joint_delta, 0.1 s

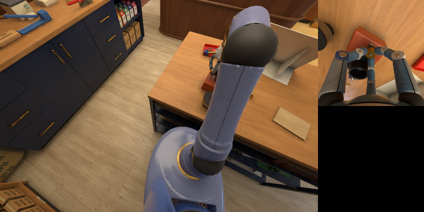R joints -7 28 -24 86 12 69 3, 546 -89 129, 0 0 -100, 93 -37 0, 19, tips 0 -18 146, 15 8 146, -14 9 146. Torso joints 462. Base. Head 8 62. Camera 4 160 627, 47 6 -88, 14 -99 0

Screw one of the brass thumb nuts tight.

R500497500500499503500502t500499500i501501500m499501500 B500500500 E499500
